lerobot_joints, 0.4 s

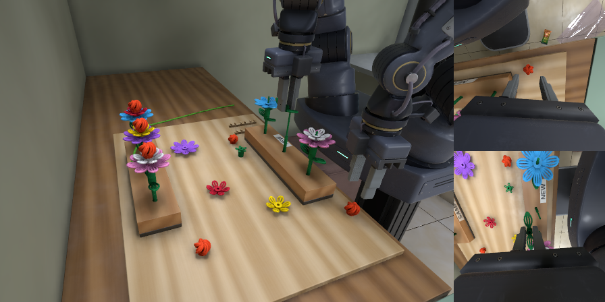R joints -44 28 -2 109 -16 58 -37, 335 13 192, 0 0 -100, -100 1 0, 13. L joints -17 12 -14 141 -33 33 17, 270 206 94, 0 0 -100, 26 96 0, 43. Torso joints 510. Base. Camera 680 512 432, -32 -79 -53, -93 37 2
{"right_j1.pos": -44.1, "right_j2.pos": 28.0, "right_j3.pos": -1.6, "right_j4.pos": 108.5, "right_j5.pos": -16.4, "right_j6.pos": 58.5, "right_j7.pos": -36.5, "right_grip.pos": 12, "left_j1.pos": -17.1, "left_j2.pos": 11.5, "left_j3.pos": -13.7, "left_j4.pos": 141.4, "left_j5.pos": -32.9, "left_j6.pos": 33.1, "left_j7.pos": 17.0, "left_grip.pos": 39, "t1.pos": 509.5, "forward.pos": 0.0, "left.pos": 0.0, "turn_left.pos": 0.0}

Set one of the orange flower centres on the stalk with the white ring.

{"right_j1.pos": -44.2, "right_j2.pos": 28.1, "right_j3.pos": -1.4, "right_j4.pos": 108.6, "right_j5.pos": -16.3, "right_j6.pos": 58.3, "right_j7.pos": -36.5, "right_grip.pos": 11, "left_j1.pos": -16.9, "left_j2.pos": 18.7, "left_j3.pos": -16.5, "left_j4.pos": 142.7, "left_j5.pos": -38.7, "left_j6.pos": 24.3, "left_j7.pos": 22.1, "left_grip.pos": 39, "t1.pos": 509.6, "forward.pos": 0.1, "left.pos": 0.0, "turn_left.pos": 0.0}
